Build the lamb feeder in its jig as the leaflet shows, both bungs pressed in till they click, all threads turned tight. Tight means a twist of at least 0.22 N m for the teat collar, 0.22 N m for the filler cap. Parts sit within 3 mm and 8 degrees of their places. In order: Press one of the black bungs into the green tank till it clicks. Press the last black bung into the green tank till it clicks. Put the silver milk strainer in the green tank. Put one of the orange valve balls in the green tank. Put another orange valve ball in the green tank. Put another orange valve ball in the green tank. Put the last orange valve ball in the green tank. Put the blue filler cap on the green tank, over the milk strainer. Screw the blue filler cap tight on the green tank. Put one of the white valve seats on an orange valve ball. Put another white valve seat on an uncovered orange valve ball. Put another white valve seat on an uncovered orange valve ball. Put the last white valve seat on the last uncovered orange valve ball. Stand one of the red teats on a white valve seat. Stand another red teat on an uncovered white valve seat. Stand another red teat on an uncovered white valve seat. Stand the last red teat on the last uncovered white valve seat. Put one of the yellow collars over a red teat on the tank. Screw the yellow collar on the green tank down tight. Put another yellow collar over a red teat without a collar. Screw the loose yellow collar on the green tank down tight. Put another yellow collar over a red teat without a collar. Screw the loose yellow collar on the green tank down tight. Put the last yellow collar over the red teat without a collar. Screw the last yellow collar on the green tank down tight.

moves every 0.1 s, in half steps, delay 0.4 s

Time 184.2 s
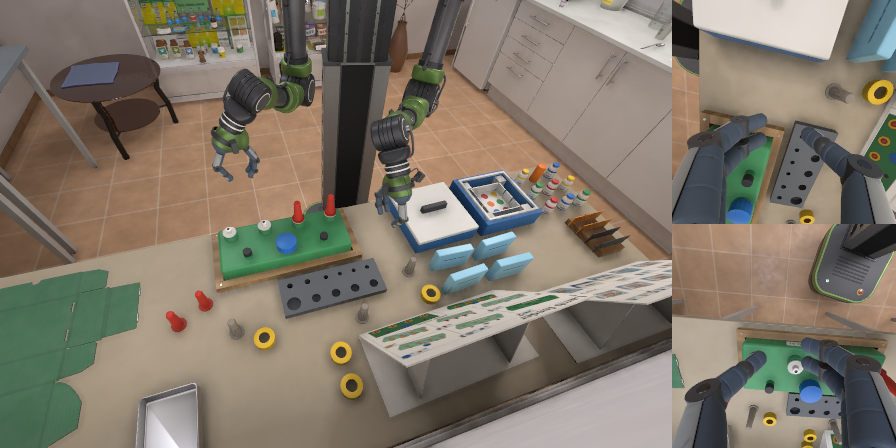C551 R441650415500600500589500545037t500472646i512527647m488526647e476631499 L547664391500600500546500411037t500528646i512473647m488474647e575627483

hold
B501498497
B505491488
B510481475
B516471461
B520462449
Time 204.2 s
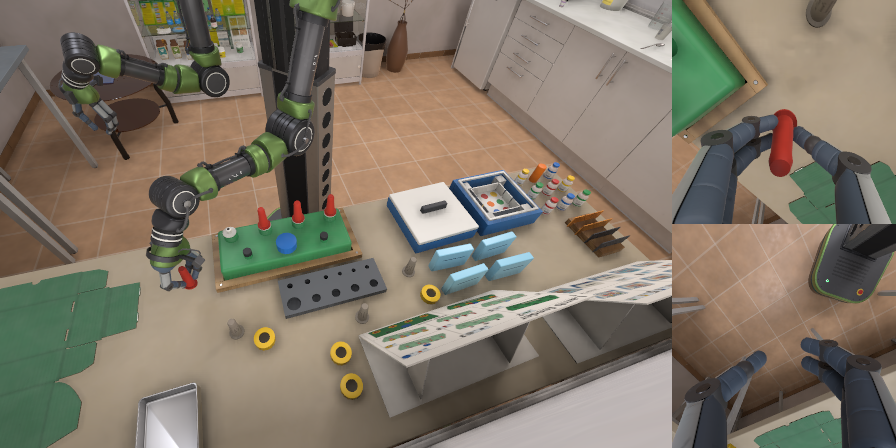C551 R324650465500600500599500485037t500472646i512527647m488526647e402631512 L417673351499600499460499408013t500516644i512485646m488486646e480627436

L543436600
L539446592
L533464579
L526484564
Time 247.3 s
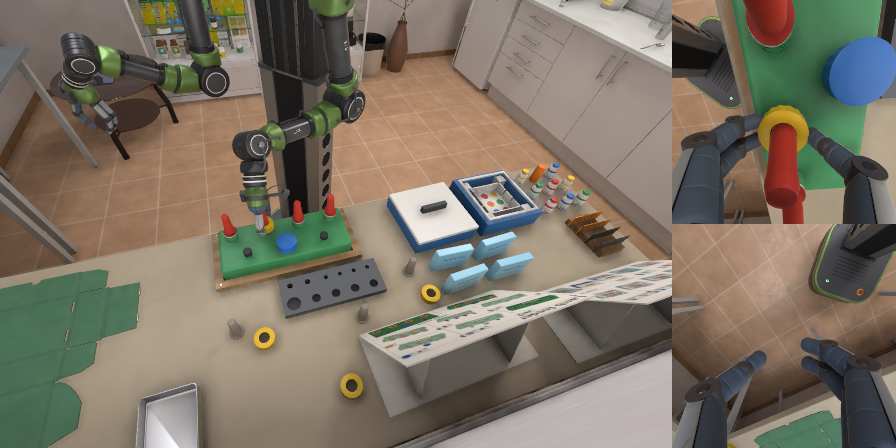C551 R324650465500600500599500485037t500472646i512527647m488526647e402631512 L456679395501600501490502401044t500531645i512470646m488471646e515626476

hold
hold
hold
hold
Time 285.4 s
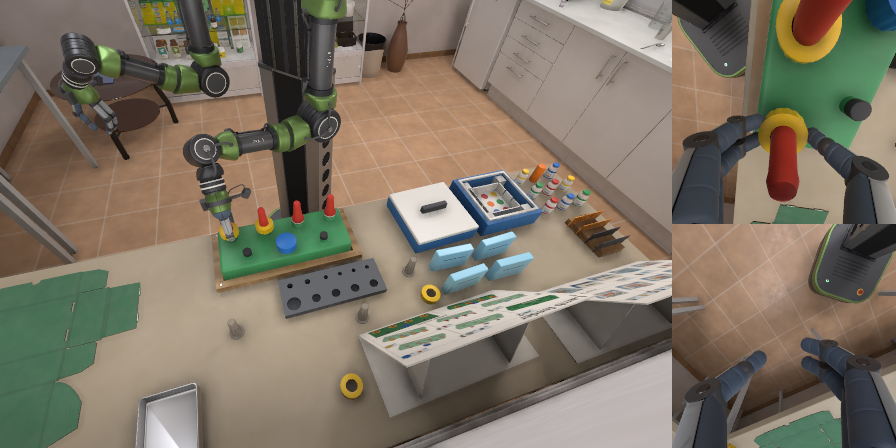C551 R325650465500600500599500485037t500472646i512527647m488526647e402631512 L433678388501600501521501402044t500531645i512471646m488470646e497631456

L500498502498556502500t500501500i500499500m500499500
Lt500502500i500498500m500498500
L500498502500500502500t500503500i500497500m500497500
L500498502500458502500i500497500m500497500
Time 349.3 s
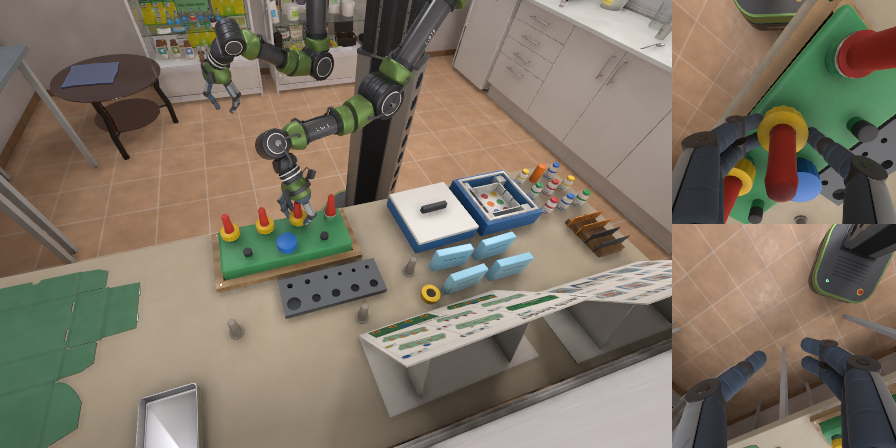C551 R412650501500600500599500485037t500472646i512527647m488526647e490631548 L481678402499600501566501425043t500530645i512470646m488470646e542615462

L502498500498638502500
L502498500498632502500t500488497i500510498m500509498
L502496498497598505500t500496499i500503499m500503499
L502496498497556505500t500501500i500499500m500499500
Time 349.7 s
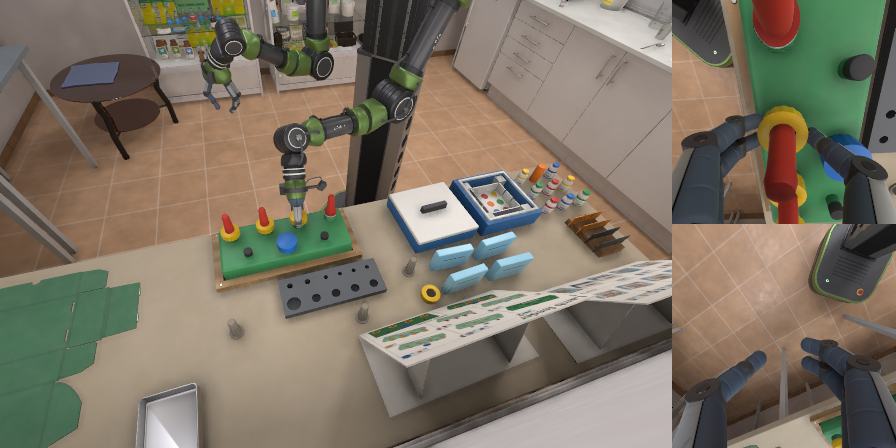C551 R412650501500600500599500485037t500472646i512527647m488526647e490631548 L481678402501600501494501400044t500530645i512470646m488470646e553622468

L502496498498524502500t500502500i500498500m500498500
L502498500500500502500t500504500i500498500m500497500
L504498499502458500500i500498500
L504500501502412500500
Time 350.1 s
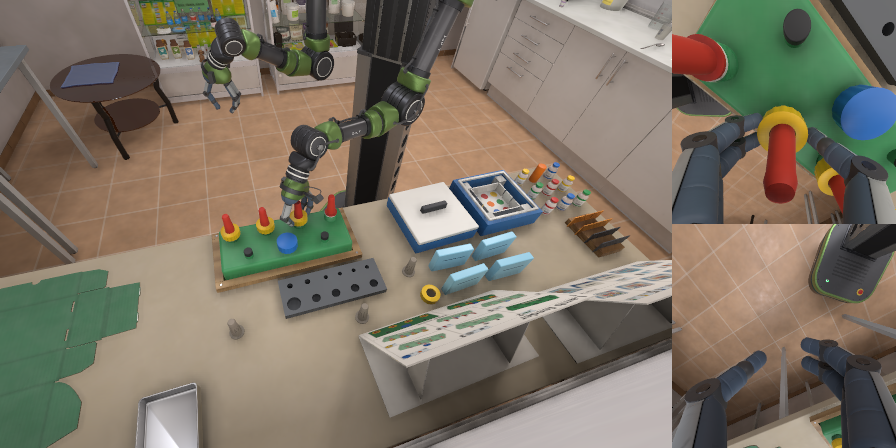C551 R412650501500600500599500485037t500472646i512527647m488526647e490631548 L481678402500600500438500421046t500531645i512468647m488469646e559625470

L504500501500378500500
L502498500498364500500
L502496500496360501500t500501500m500499500
L502496500498358498500
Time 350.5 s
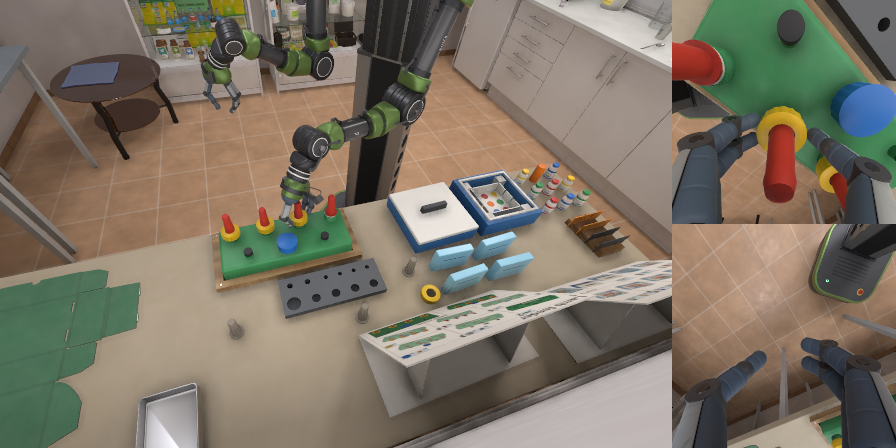C551 R412650501500600500599500485037t500472646i512527647m488526647e490631548 L481678402500600501452501412052t500535645i512465647m488466646e558624470

L502498500498358498500t500501501
L502498500500358498500
L504496501500358498500
L504496501502366498500t500496500i500504500m500504500
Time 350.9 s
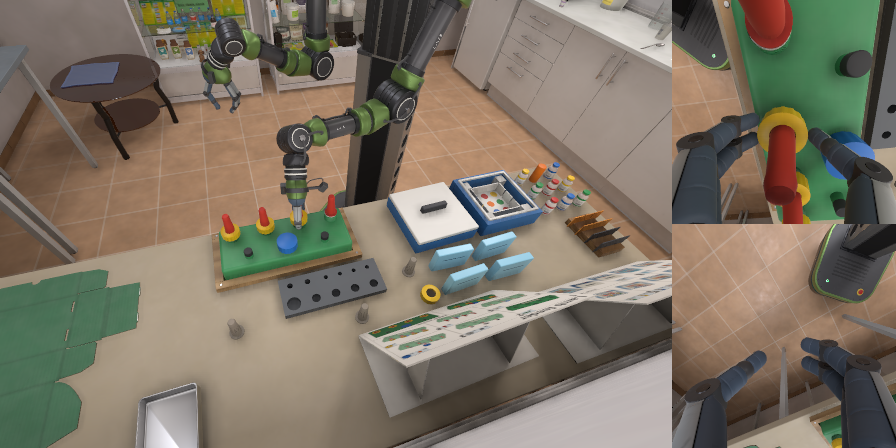C551 R412650501500600500599500485037t500472646i512527647m488526647e490631548 L481678402499600501527501404053t500535645i512465647m488466646e549620467

L506496501502406498500t500495500i500505500
Lt500495500i500505500m500505500
Lt500499500i500501500m500500501
L502496502500504498500t500494498i500505499m500504499
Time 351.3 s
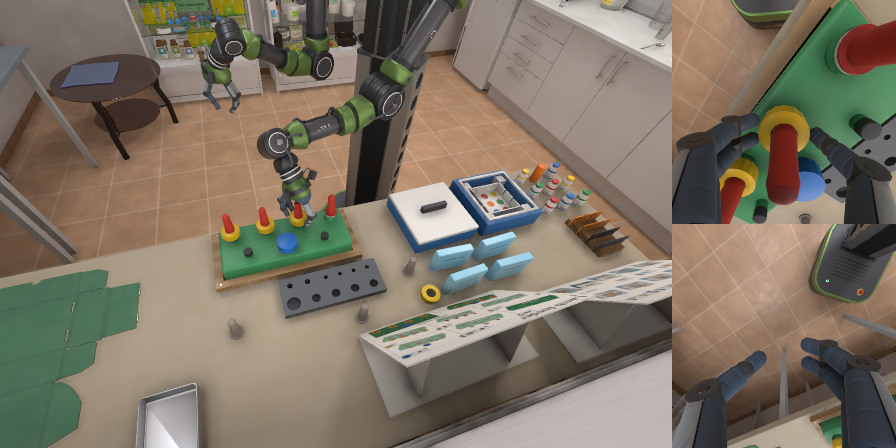C551 R412650501500600500599500485037t500472646i512527647m488526647e490631548 L481678402499600499588501452053t500535646i512466647m488466646e537612459

L502498502500544500500t500487496i500510497m500509498
L500498502500588500500t500483495i500514497m500513497
L500498502500620500500i500514497
L500498502500634500500t500483496i500515497m500512498
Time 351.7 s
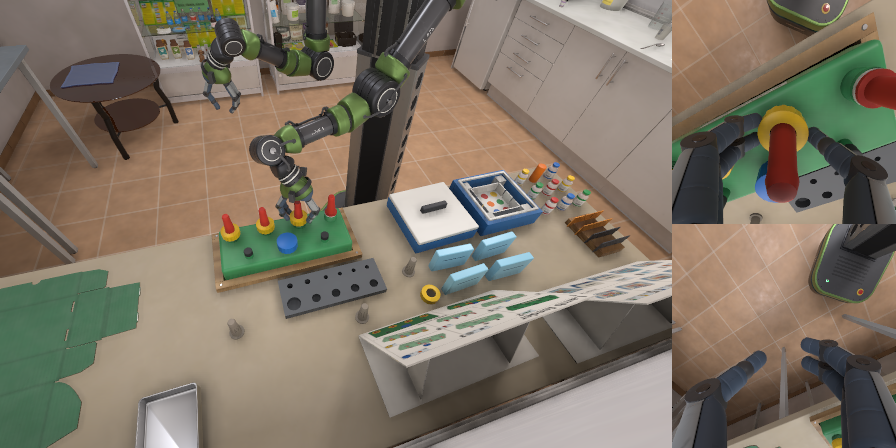C551 R412650501500600500599500485037t500472646i512527647m488526647e490631548 L481678402500600500596500472047t500532646i512468647m488469647e535609456

L502498500498638500500
L502498500498638500500
L502498500498638500500
L502498500498638502500
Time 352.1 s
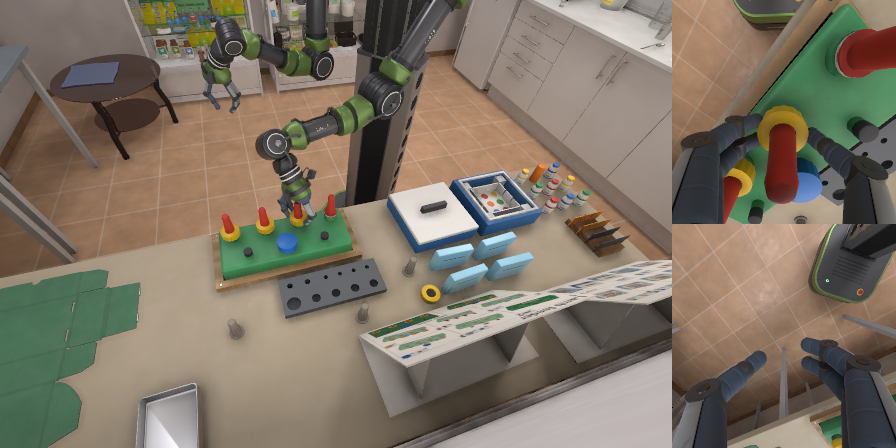C551 R412650501500600500599500485037t500472646i512527647m488526647e490631548 L481678402500600501566501425044t500531645i512469646m488470646e542615462

L502498502498640502500
L502498500498632502500t500488497i500511498m500509498
L504498499496598503500t500496499i500504499m500503499
L504498497499556504500t500501500i500499500m500499500
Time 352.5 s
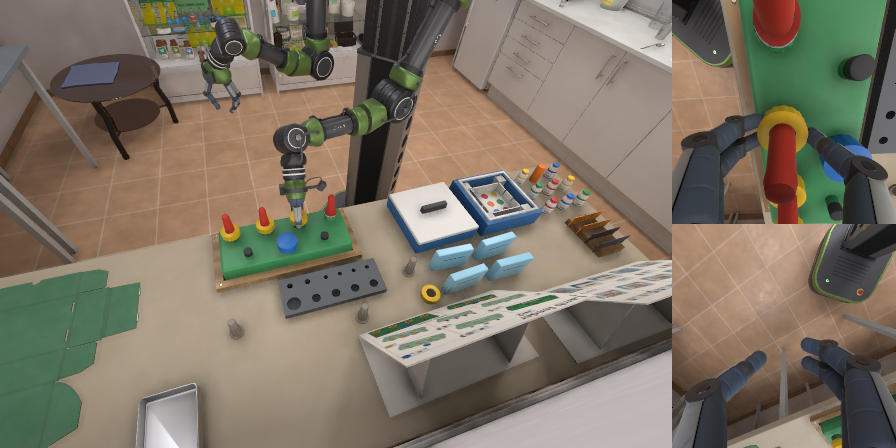C551 R412650501500600500599500485037t500472646i512527647m488526647e490631548 L481678402501600501494501400044t500530645i512469646m488470646e552622468

L502498500499524504500t500502500i500498500m500498500
L502498498500500502500t500503500i500497500m500497500
L504498499500458500500t500503500
L504498499500414500500m500498500
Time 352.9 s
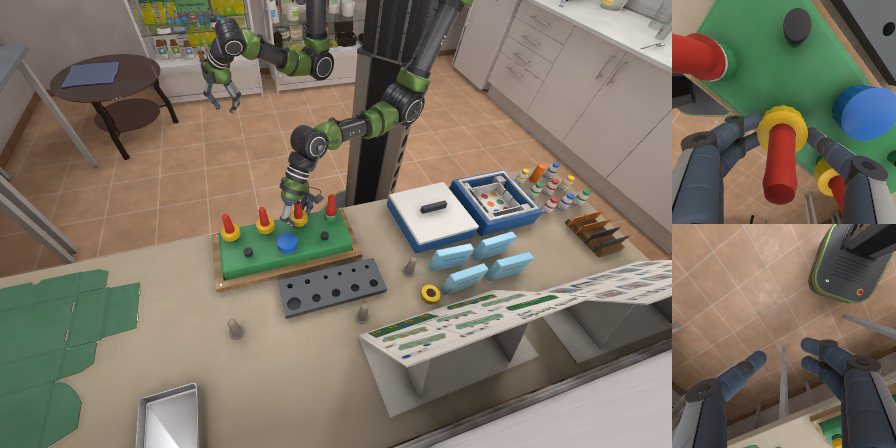C551 R412650501500600500599500485037t500472646i512527647m488526647e490631548 L481678402501600500438501421046t500531645i512468647m488469646e559625470

L504498501500380500500
L502498502498364500500t500501500
L502496500498358500500
L500498500498358498500t500501501
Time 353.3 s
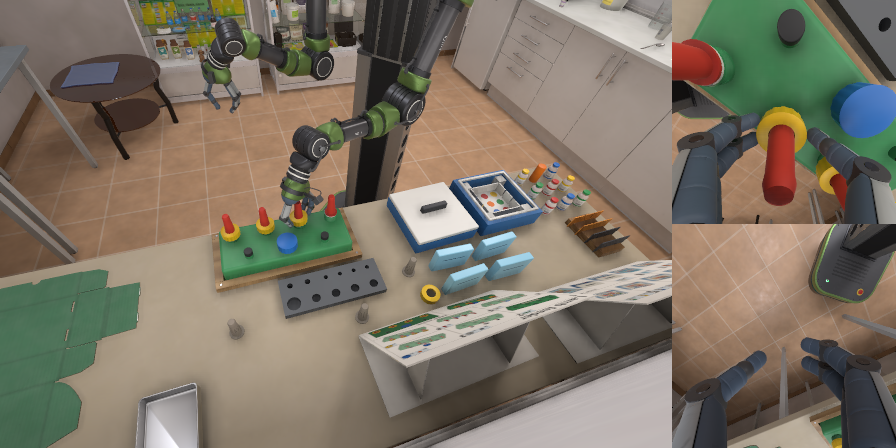C551 R412650501500600500599500485037t500472646i512527647m488526647e490631548 L481678401500600501452501412052t500534645i512465647m488466646e558624470

L502496500498358498500
L502498500500358498500
L504496501500358498500
L504496501500366498500t500496500i500504500m500504500
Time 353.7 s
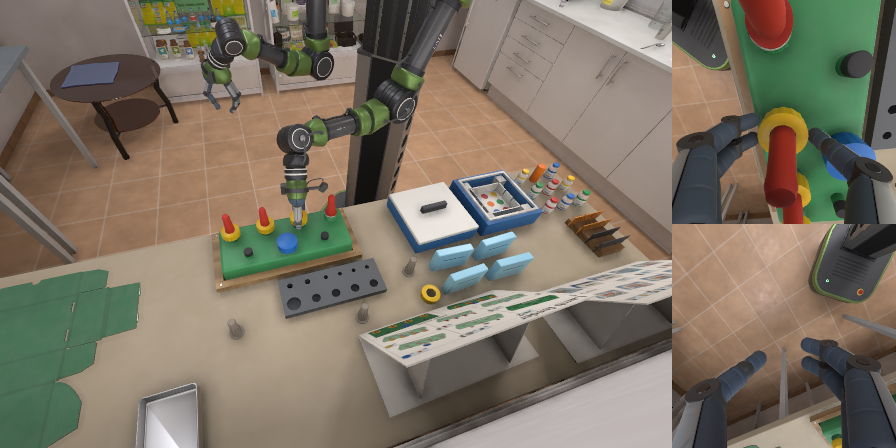C551 R412650501500600500599500485037t500472646i512527647m488526647e490631548 L481679402499600501527501404053t500535645i512465647m488466646e549620467

L504496501499406496500t500495500i500505500m500505500
L504496501t500495500i500505500
Lt500498500i500501500m500501500
L505498503502498500500t500492498i500505499m500504499
